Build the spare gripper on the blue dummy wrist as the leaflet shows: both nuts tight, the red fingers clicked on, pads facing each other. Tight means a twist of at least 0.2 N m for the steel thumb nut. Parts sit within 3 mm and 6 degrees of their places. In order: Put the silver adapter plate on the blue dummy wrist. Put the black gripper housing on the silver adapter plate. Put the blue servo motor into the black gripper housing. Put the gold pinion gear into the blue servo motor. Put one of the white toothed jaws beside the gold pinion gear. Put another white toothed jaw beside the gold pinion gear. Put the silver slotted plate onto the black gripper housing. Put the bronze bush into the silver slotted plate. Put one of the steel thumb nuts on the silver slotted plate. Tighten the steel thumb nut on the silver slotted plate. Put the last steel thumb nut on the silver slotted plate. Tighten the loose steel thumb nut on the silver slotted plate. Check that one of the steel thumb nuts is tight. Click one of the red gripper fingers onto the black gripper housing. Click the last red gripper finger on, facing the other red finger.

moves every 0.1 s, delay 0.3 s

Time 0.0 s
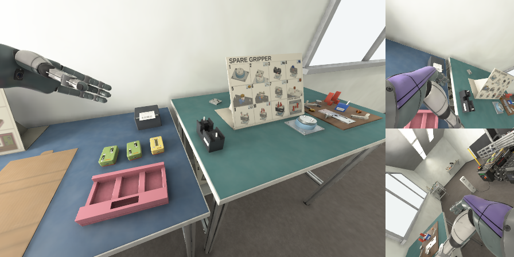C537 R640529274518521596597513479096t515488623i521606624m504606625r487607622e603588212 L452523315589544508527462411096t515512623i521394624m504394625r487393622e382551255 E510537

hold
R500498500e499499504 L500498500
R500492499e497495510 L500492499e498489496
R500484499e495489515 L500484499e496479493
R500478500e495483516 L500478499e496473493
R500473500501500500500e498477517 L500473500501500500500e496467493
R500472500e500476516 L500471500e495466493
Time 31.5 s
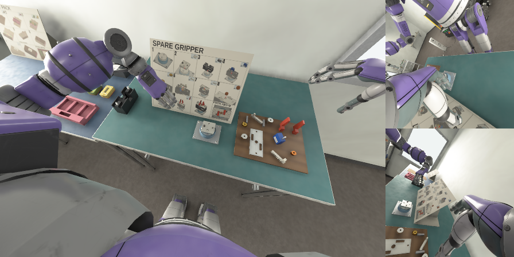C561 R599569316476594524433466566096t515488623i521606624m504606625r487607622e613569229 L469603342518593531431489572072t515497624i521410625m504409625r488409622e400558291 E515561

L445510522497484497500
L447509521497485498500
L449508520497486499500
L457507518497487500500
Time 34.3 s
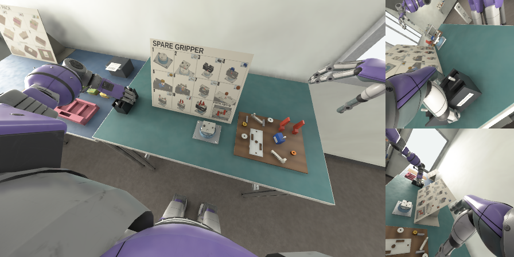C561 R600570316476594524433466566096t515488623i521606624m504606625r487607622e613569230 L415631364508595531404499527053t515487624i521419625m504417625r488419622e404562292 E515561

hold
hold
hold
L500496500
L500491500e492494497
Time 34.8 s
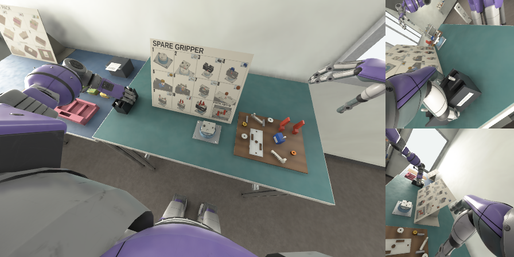C561 R600570316476594524433466566096t515488623i521606624m504606625r487607622e613569230 L415631364508595531404499527050t516485624i520420625m504420625r488420622e404562292 E515561

L503480500501498500500
L507471498501494500500t500465490i500523495
L517462493500488500500
L528462487500483500500
L543466482500479499500
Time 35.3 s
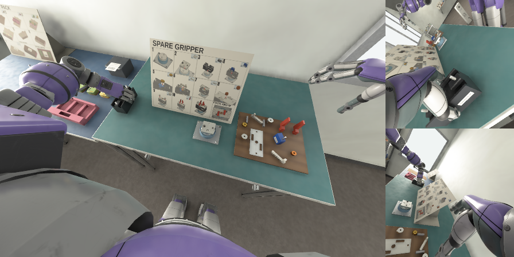C561 R599569315476594524433466566096t515488623i521606624m504606625r487607622e613569229 L415627363507595531403499526050t517485625i520420625m504420625r488421622e400559289 E515561

L553475479500477499500
L555483478500478499500
L552489479500480498500t499464490
L551493479500480498500
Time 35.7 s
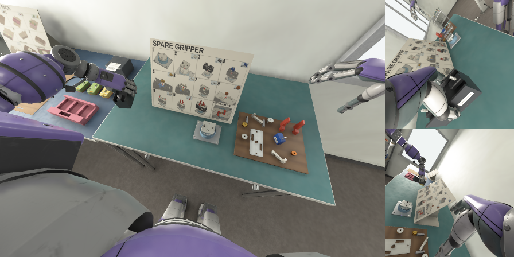C561 R599569316476594524433466566096t515488623i521606624m504606625r487607622e613569229 L426613359499594533400498503050t517485625i520421625m504420625r488421622e388549278 E515561

L551496480500481499500
L551497481500481499500e512533505
L555499479500478499500e522551507
L558500478501475499500
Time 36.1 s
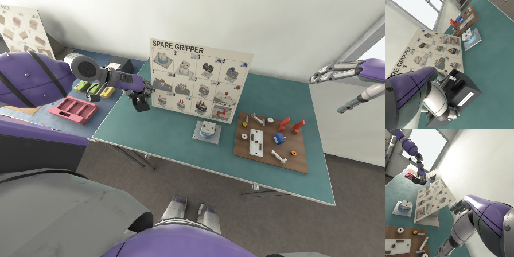C561 R599569316476594524433466566096t515488623i521606624m504606625r487607622e613569229 L447608350489595530404498473050t516485625i520421625m504420625r488421622e385542275 E515561

L559501478501475499500
L561501477501475500500
L562502477500475500500
L563503476500475500500
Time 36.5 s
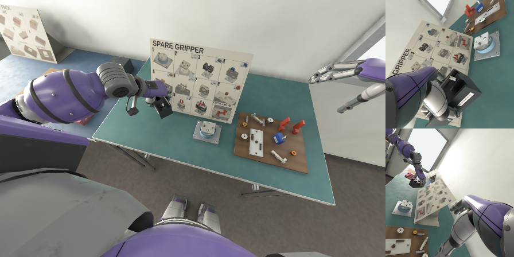C561 R599569316476594524433466566096t515488623i521606624m504606625r487607622e613569229 L469608341481595526417498445050t516485625i520421625m504420625r488420622e394561278 E515561

L559504477500476500500t499464490
L555505478500478501500
L547505481500481501500
L541505484500485500500e553506502
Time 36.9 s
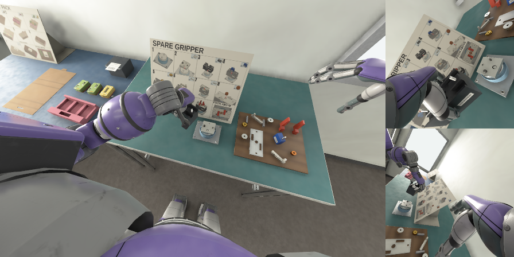C561 R599569316476594524433466566096t515488623i521606624m504606625r487607622e613569229 L494609331474595518442499419050t516485625i520421625m504420625r488420622e423586283 E515561

L530507488500490500500e535501502
L521507492500495500500e522501500
L511505495500498500500
hold
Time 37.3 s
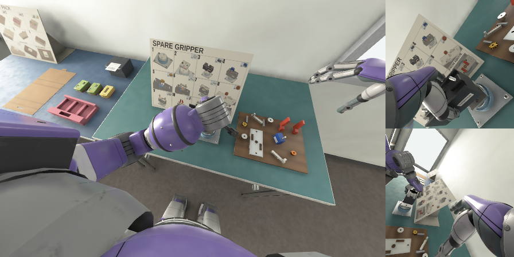C561 R599569316476594524433466566096t515488623i521606624m504606625r487607622e613569229 L514612323470595510467499405050t515485625i520421625m504420625r488420622e452594284 E515561

hold
hold
L501501500499499499500
L502503500
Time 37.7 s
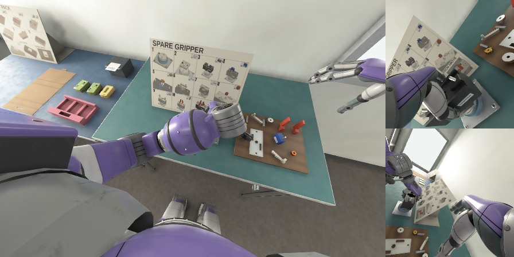C561 R599569316476594524433466566096t515488623i521606624m504606625r487607622e613569229 L520614320469595509472500404050t515485625i520421625m504420625r488420622e458594283 E515561

L501504500499499499500
L500503500
L500502500
L500502499
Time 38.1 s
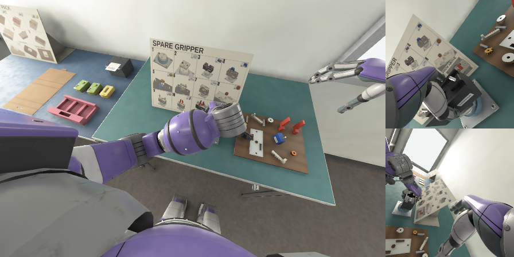C561 R599569316476594524433466566096t515488623i521606624m504606625r487607622e613569229 L520615320470595507473499404050t515485625i520421625m504420625r488420622e458594283 E515561

L500503499
L500503500
L500502500
L500502500
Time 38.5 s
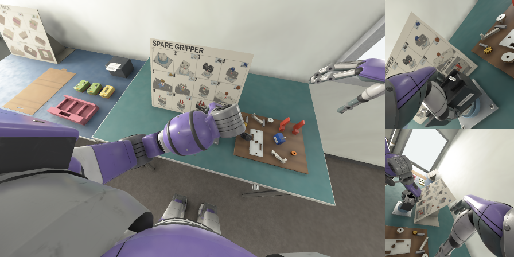C561 R599569316476594524433466566096t515488623i521606624m504606625r487607622e613569229 L520616320470595507473499404050t515485625i520421625m504420625r488420622e458595282 E515561

hold
hold
hold
L500502500t500481497i500511499m500505499r500503500
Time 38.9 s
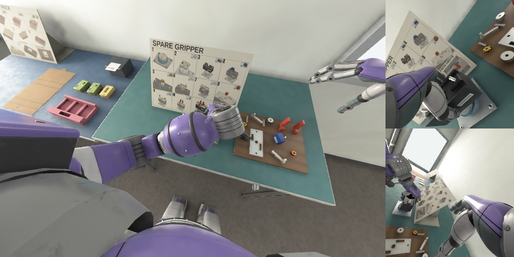C561 R599569316476594524433466566096t515488623i521606624m504606625r487607622e613569229 L520618320470595507473499404050t515485624i520421625m504420625r488420622e457595282 E515561

Lt501500500i500500501m500501500r500501500
Lt500501500i500499500m500499500r500499500
Lt500501500i500498500m500498500r500498500
Lt500501500m500498500r500497500
Lt500502500i500498500m500497500r500497500
Lt500509500i500492500m500492500r500492500
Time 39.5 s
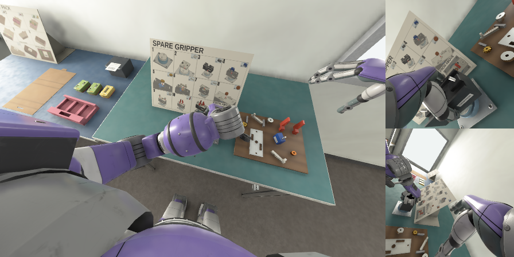C561 R599569316476594524433466566096t515488623i521606624m504606625r487607622e613569229 L520618321470595507473499404053t515488625i520419626m504419625r487420622e457595282 E515561

Lt500511500i500489500m500489500r500489500
Lt500508500i500492500m500493500r500493500
Lt500503500i501498500m500498500
L500496500t501500500
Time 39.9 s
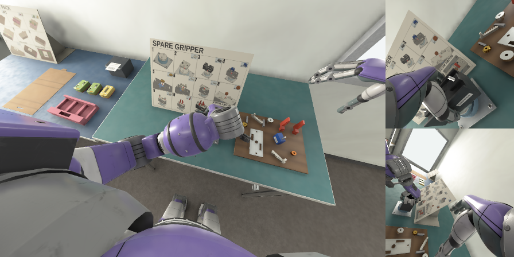C561 R599569316476594524433466566096t515488623i521606624m504606625r487607622e613569229 L520618320470595507473499404061t515491625i520416626m504415625r487415622e457595281 E515561

L500489500
L500481500t500499500
L501474500e510497503
L501469500e524506483
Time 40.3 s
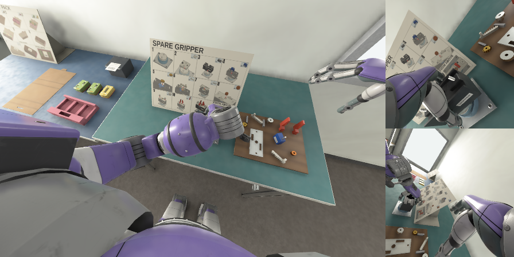C561 R599569316476594524433466566096t515488623i521606624m504606625r487607622e613569229 L520618320470595507473499404075t515499625i521408626m504408625r487408622e457595282 E515561

L501467500e537512464
L499477499e532510466
L499489499e516504484
L499498500
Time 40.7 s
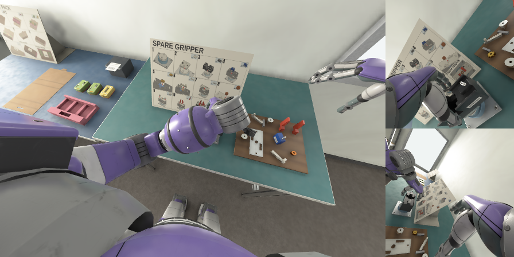C561 R600569316476594524433466566096t515488623i521606624m504606625r487607622e613569229 L520608321471595507473499404074t515498625i521409626m504408625r487408622e463595280 E515561

hold
hold
hold
hold
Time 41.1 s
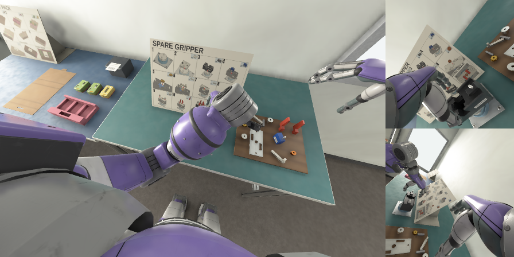C561 R599570316476594524433466566096t515488623i521606624m504606625r487607622e613569229 L520602320470595506473498404074t515498625i521409626m504408625r487408622e471598272 E515561

L501500500
hold
hold
hold
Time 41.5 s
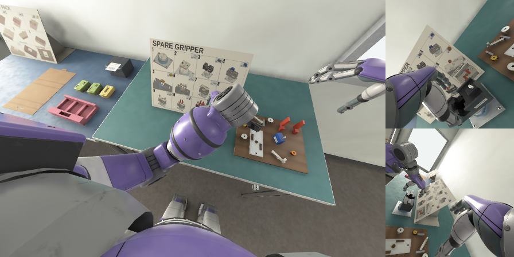C561 R599569316476594524433466566096t515488623i521606624m504606625r487607622e613569229 L520602320470595507473499404074t515498625i521409626m504408625r487408622e471598272 E515561

Rm500499500
Ri498500500m500485500r500492501
Ri496500500m500453485r500462496
Ri495500500m501445465r502437471
Rm502459453r502447450
Ri498500500m502483465r503474455
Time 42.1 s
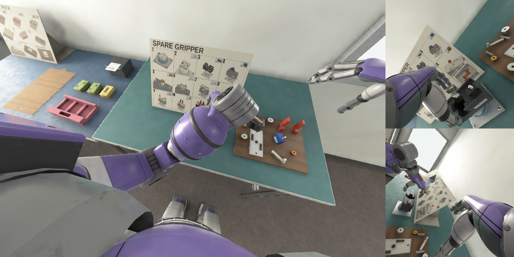C561 R599569316476594524433466566096t515488623i521606624m504602625r488605622e613569229 L520602320470595507473499404074t515498625i521409626m504408625r487408622e471598272 E515561

Rr501496474
hold
Rr500501495
R499507499501496497500t500505501i500495501 L493499501501502499500
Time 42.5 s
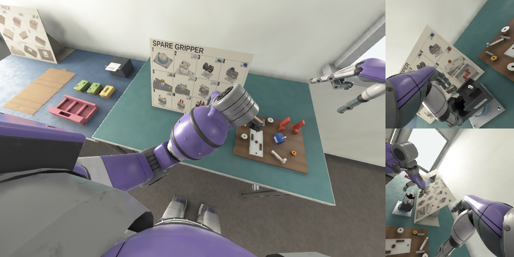C561 R599569316476594524433466566071t515488623i516604624m506545579r490540577e613569229 L520602320470595507473499404074t515498625i521409626m504408625r487408622e471598272 E515561

R499519497504489492500t500511502i500489502 L480497503502507496500
R497531495506484488500t500512501i500488501 L466496505503511494500
R496535494506481485500t500513500i500487500 L455495507504514492500
R496539494503479484500t500510500i500489500 L448495508504517490500
